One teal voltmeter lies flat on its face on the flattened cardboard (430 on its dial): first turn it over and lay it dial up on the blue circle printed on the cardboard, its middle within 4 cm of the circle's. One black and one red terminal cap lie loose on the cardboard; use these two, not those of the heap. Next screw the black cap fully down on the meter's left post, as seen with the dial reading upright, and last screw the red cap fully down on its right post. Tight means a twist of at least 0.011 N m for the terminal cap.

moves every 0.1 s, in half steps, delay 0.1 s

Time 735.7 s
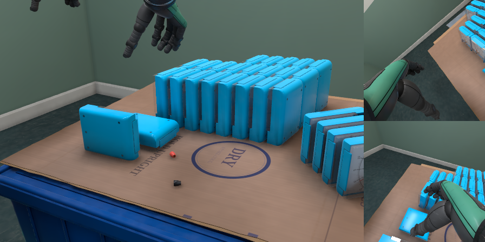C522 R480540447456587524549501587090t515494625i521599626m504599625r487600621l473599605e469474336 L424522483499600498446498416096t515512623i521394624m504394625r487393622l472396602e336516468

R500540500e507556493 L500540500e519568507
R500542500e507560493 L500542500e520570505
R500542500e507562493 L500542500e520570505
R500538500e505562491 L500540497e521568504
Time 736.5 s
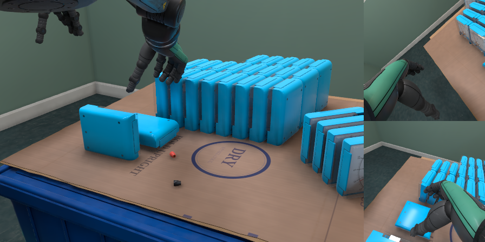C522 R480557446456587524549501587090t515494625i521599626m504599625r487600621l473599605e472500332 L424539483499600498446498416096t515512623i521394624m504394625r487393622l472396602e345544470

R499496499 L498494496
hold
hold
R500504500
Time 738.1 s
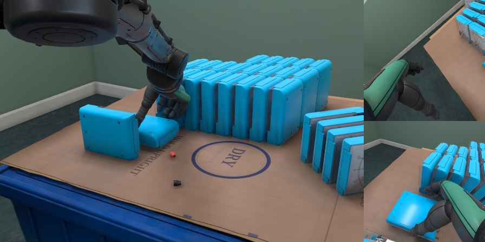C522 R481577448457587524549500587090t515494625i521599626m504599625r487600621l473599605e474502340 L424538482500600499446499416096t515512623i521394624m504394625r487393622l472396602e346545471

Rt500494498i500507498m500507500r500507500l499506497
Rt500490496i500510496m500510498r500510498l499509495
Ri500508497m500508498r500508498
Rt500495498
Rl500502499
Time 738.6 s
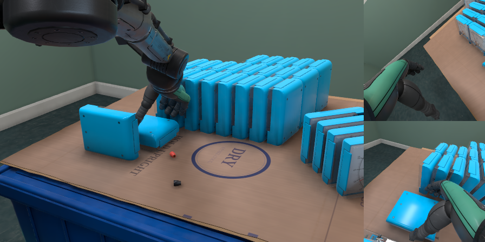C522 R481577448457587524549500587096t515485621i521609622m504609624r487609620l472607601e474502340 L424539483500600499446499416096t515512623i521394624m504394625r487393622l472396602e346545471

Rm500502499
R500508500
R499520499
R499530499501498501500
R499534499
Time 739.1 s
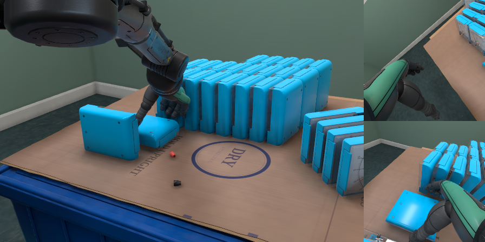C522 R480579448456587524549500587096t515484621i521609622m504611623r487610620l472607600e474503341 L424539483500600499446499416096t515512623i521394624m504394625r487393622l472396602e346545471

R499526499m500499501
R499512499
hold
hold
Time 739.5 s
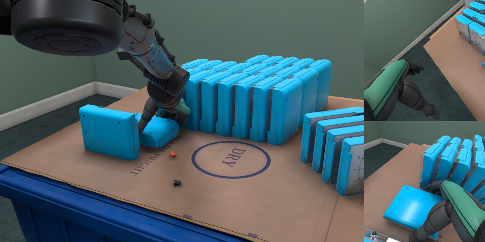C522 R480584448456586524548500588096t515484621i521609622m504610624r487610620l472607600e475504341 L424539483500600499446499416096t515512623i521394624m504394625r487393622l472396602e346545471

Ri500499500m500499500r500501500l500499500
Rt500505502i500495502m500494501r500497502l500494504
Rr500496502
Ri500497502m500496501r500495502l500496502
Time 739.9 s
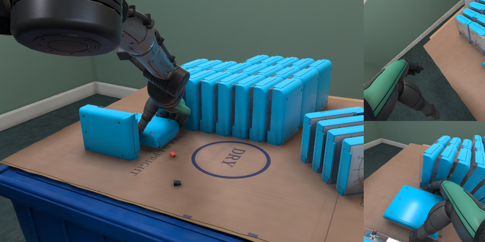C522 R480584448456586524548500588096t515487622i521605624m504605625r487607621l472602604e475504341 L424539483500600499446499416096t515512623i521394624m504394625r487393622l472396602e346545471

Rt500498500i500498501m500496501r500495501l501496502
Ri500498501m500494500r500495500l500501500
Ri500497501r500496500l500505497
Ri500494501m500495500r500496500
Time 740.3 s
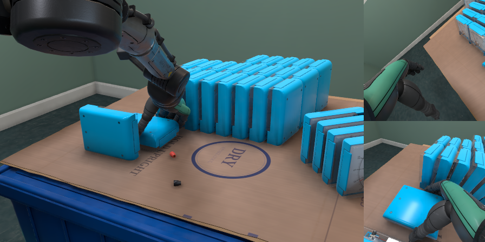C522 R480584448456586524548500588096t515484622i521604625m504599625r487601622l472602604e475504341 L424539483500600499446499416096t515512623i521394624m504394625r487393622l472396602e346545471

Ri500499500m500494500r500495500
Rt500502500i500499500m500499500r500495500l500501500
Rt500517505i500495502m500497501r500496500l500498501
Rt500529506i499487503m500494501l500499501
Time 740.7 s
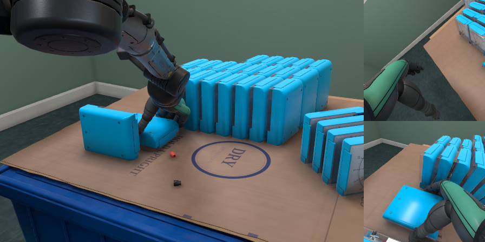C522 R480584448456586524548500588096t515486622i521601626m504598625r487597622l472602603e475504341 L424539483500600499446499416096t515512623i521394624m504394625r487393622l472396602e346545471

Rt500537505i499482503m500490500r500495501l500501499
Rt500535505m500489500
Rl500498501
Rt499533504m500488500l500497502
Rt498533504m500489500
hold
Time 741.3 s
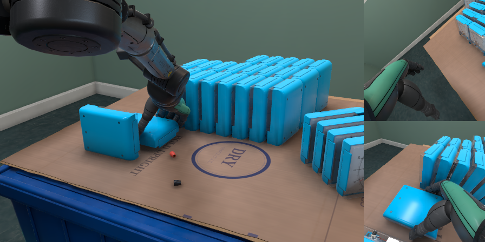C522 R480584448456586525548500588095t516489623i521599626m504598626r487597622l472600605e475504341 L424539482500600499446499416096t515512623i521394624m504394625r487393622l472396602e346545471

R500488500500502500500
R499468501499502499500l501500500
R500432503499502499500
R500398500
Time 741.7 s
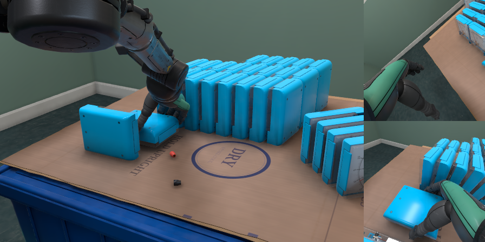C522 R480575448457587525549500587095t516489623i521599626m503598626r487598622l472601604e474502339 L424539483500600499446499416096t515512623i521394624m504394625r487393622l472396602e346545472

R500378497t497532504r501494500
R500374497
R509386484493500490500
R520408461481502474500
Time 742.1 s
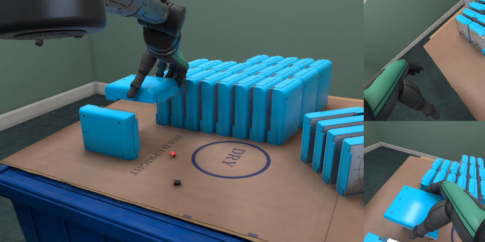C522 R482551446461589522550500587095t515489623i521599626m503598626r487598622l472601604e471500332 L424539483500600499446499416096t515512623i521394624m504394625r487393622l472396602e346545471

R531440438471504461500
R539470427466506454500
R545492421463506451500
R545502421463506449500
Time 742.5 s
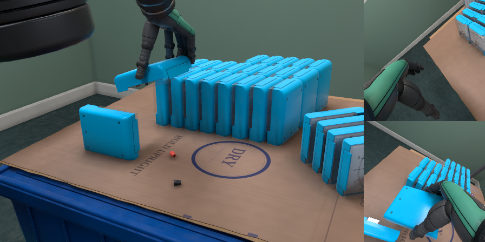C522 R491546431492600501554503584095t515489623i521599626m503598626r487598622l472601604e469504326 L424539483500600499446499416096t515512623i521394624m504394625r487393622l472396602e346545471

R542508421462506447500
R539514421460506449500t497531504m501488500r501493501l499498501
R539522421462508450500
R540528423462506450500
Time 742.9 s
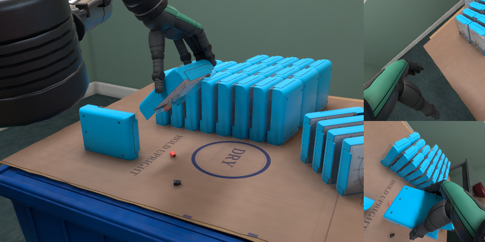C522 R499549416523595479558504581095t514489623i521599626m504598626r487598622l471600604e468516322 L424539483500600499446499416096t515512623i521394624m504394625r487393622l472396602e346545471

R540536423460506449500l500504498
R540544423460506449500
R539552421460508449500
R540558420462508450500l501499501e471528470
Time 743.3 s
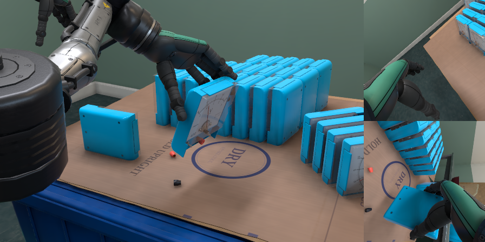C522 R509557400552573456563502577095t514489623i521599626m504598626r487598622l471604602e463528318 L424539483500600499446499416096t515512623i521394624m504394625r487393622l472396602e346545471

R534560433466506457500
R523560453477502469500l501500500
R512544476485500483500
R505522489493500493500
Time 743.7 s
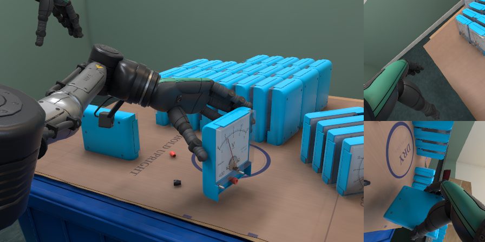C522 R515569389565550444565500576095t514489623i521599626m504598626r487598622l473604603e460530314 L424539483500600499446499416096t515512623i521394624m504394625r487393622l472396602e346545471

Rt499530504l500499501
hold
hold
R500500500l499501499
R500504500
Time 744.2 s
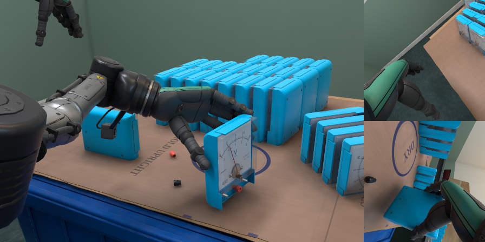C522 R515569389566550443565500576095t514489623i521599626m504598626r487598622l472602603e460529314 L424539483500600499446499416096t515512623i521394624m504394625r487393622l472396602e346544471

R500506500
R500508500l500503498
R500508500
R499508501
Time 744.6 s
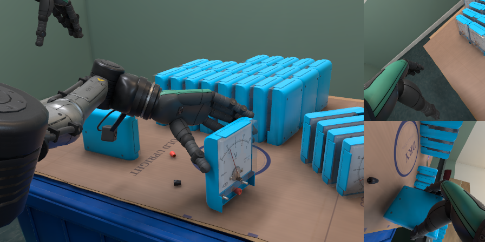C522 R516571389565550443565500576095t514489623i521599626m504598626r487598622l472605601e461529315 L424539483500600499446499416096t515512623i521394624m504394625r487393622l472396602e346544471

R499506501
R500506500
R500504500
R500502500
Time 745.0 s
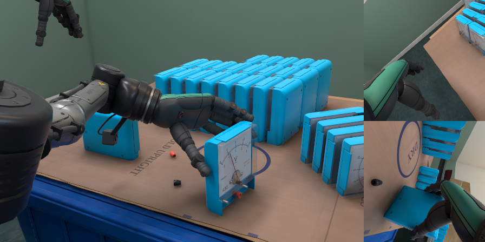C522 R516572389566550443565500576095t514489623i521599626m504598626r487598622l472606601e461528315 L424539483500600499446499416096t515512623i521394624m504394625r487393622l472396602e346544471

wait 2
Rt501530504
hold
Rt501520504i499489502m501492500r501495501
Rt500506502i500497501m500498500r500499500
Rt500499500i500501500m500501500r500501500l500501500
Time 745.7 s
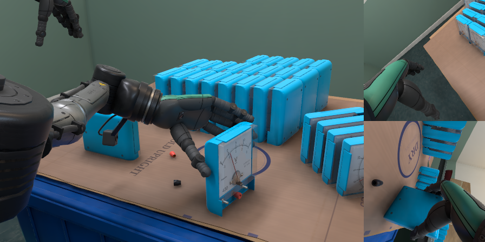C522 R516572389565550443565500576096t513488623i521600626m504598626r487598622l472606601e461528315 L424539483500600499446499416096t515512623i521394624m504394625r487393622l472396602e346545471

Rt500500499i500501500m500502500r500501500l500502499
Rt500500499m500502500r500502500l500502498
Rt500499499i499500500m500502500r500502500l500503497
R500500500t501496498i500510496m500508499r500508499l500505496
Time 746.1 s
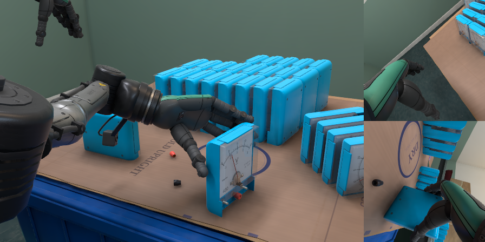C522 R516572389565550443565500576096t512484620i521603625m504601626r487601622l472606601e461528315 L424539483500600499446499416096t515512623i521394624m504394625r487393622l472396602e346545471

Rt501491495i500507496m500512496r500513496l500506496
Rt502493496i500509495l500504497
Rt502499499i500505497l499503497
Rt501503502i500504497l499501499
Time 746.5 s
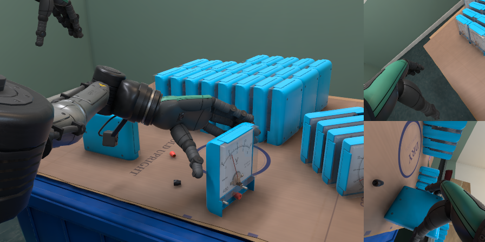C522 R516573389565550443565500576096t514477618i521609623m504612622r487613618l473610598e461528315 L424539483500600499446499416096t515512623i521394624m504394625r487393622l472396602e346544471

Rt501504502i500503498l499501500
Ri500503498
Rt500501500i500504497
R494494503503500503500
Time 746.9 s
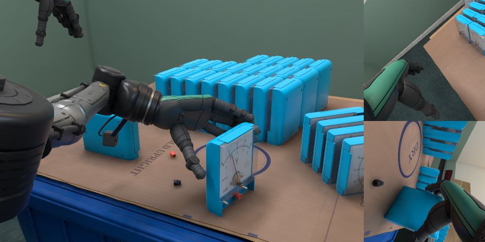C522 R516573389566550443565500576096t515481620i521608623m504613622r487614618l472610598e461528315 L424539483500600499446499416096t515512623i521394624m504394625r487393622l472396602e346544471

R481474515509500511500
R471456525517500519500
R481448515528500532500
R499454499536500543500
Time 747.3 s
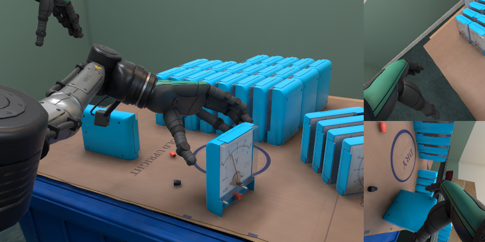C522 R511566393558564450565500576096t515481619i521608623m504613622r487614618l472611598e459533314 L424539483500600499446499416096t515512623i521394624m504394625r487393622l472396602e346544471

R511460488541500547500e459558483
R515462487542500546500e470546494
R517468483542500546500e479538502
R522474480542500548500
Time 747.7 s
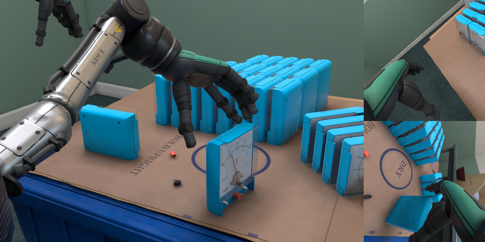C522 R513559391527593477565500576096t515481619i520608623m504613622r487614618l472611598e452543312 L424539483500600499446499416096t515512623i521394624m504394625r487393622l472396602e346545471

R525478477542500548500
R526482475542500546500
R526488475542500546500
R526494475541500547500
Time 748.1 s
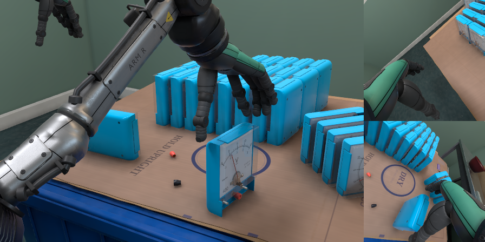C522 R518556387494600506565500576096t515481619i520608623m504613622r487614618l472611598e452548316 L424539482500600499446499416096t515512623i521394624m504394625r487393622l472396602e346545471

R526504475541500547500
R525514477541500547500
R523520478541500547500
R522522480541500547500
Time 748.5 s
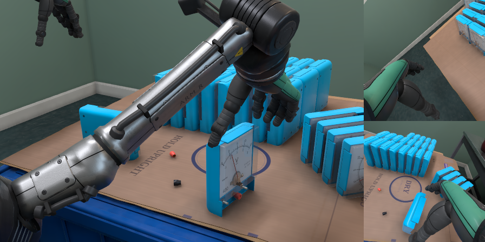C522 R521558384465589530565500576096t515481619i520608623m504613622r487614618l472611598e454550320 L424539482500600499446499416096t515512623i521394624m504394625r487393622l472396602e346545471

R519526483542500546500
R515532487542500546500
R508536491541500547500
R504536496541500547500
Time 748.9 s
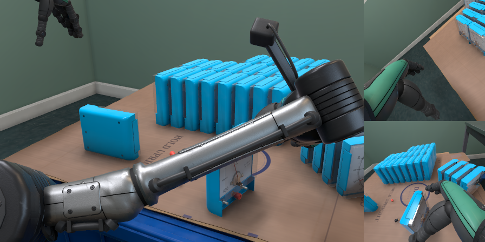C522 R523563382439560552565500576096t515481619i520609623m504613622r487614618l472611598e457551327 L424539482500600499446499416096t515512623i521394624m504394625r487393622l472396602e346545471

R503538497541502547500
R503536497536502543500
R501522499523500528500
hold
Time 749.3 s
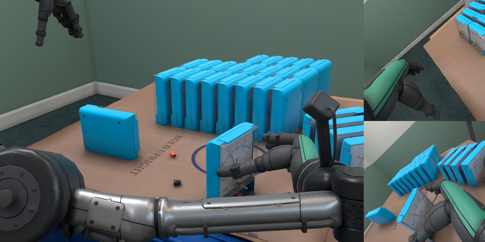C522 R523568382427526563565500576096t515481619i520609623m504613622r487614618l472611598e461551335 L424539483500600499446499416096t515512623i521394624m504394625r487393622l472396602e346545471

hold
hold
R487510507499502499500
R478516515497504497500
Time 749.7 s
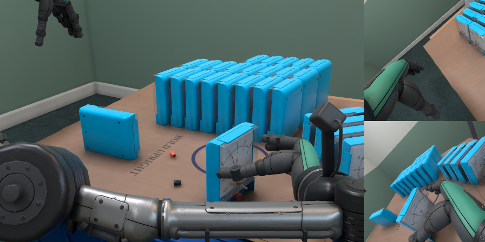C522 R523569383427526563565500576096t515481619i521609623m504613622r487614618l472611598e460552335 L424539483500600499446499416096t515512623i521394624m504394625r487393622l472396602e346545471

R472516521
R476508519
R483506512i501503497
Ri501504497
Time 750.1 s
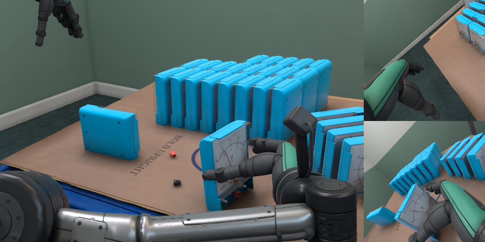C522 R518572386428527564566500575096t515481619i521610622m504613622r487614618l472611598e454558333 L424539483500600499446499416096t515512623i521394624m504394625r487393622l472396602e346545471

hold
Ri500501499
hold
hold
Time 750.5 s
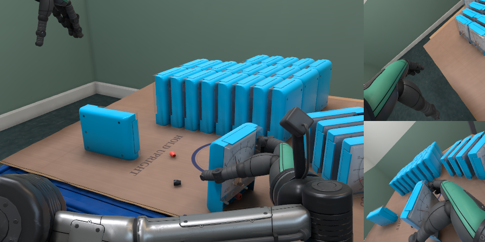C522 R518572386428527564566500575096t515481619i521612620m504613622r487614618l472611598e454558333 L424539482500600499446499416096t515512623i521394624m504394625r487393622l472396602e346545471

hold
Rt500502502i500500501m500497502r500497502l500498502
Rt500504503i500498502m500495503r500495503l500496503
Rt500505503i500496503m500495503r500495503l500496503
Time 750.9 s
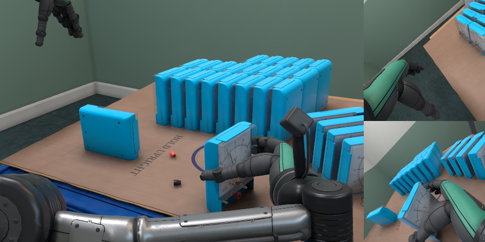C522 R518572386428527564566500575096t515483621i521612621m504610623r487611620l472609599e454558333 L424539483500600499446499416096t515512623i521394624m504394625r487393622l472396602e346545471

Rt500507503i500493503m500495502r500494502l500493504
Rt500503501i500498500m500495501r500494501
Rm500495500
Rm500495500r500495500l500501500
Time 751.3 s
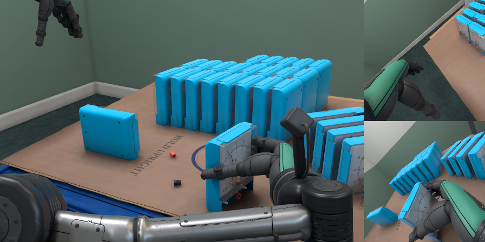C522 R518572386428527564566500575096t515486622i521609622m504604625r487604622l472602603e454558333 L424539483500600499446499416096t515512623i521394624m504394625r487393622l472396602e346545471

Ri500501499m500495500r500495500
Rt500506502i500499500m500498500r500499500l500499501
Rt500520505i500493503m500496501
Rt501533505i499487504m500493501r500499501
Rt500533504i499486504m500489501r501493501
